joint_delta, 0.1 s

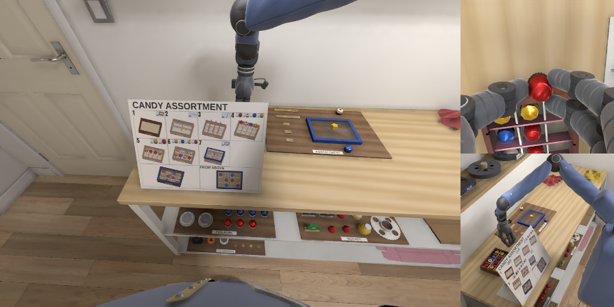R joints 119 13 -121 96 -64 30 -4, 761 24 93, -8 0 -100, -99 8 8, 17, tips 0 -20 177, 15 20 178, -15 19 177. Torso joints 521. Base. Camera 135 6 554, 66 8 -75, 11 -99 0

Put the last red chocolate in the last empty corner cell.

R501466510503508503475485t500509497i500492497m500494498 T499 B500500500
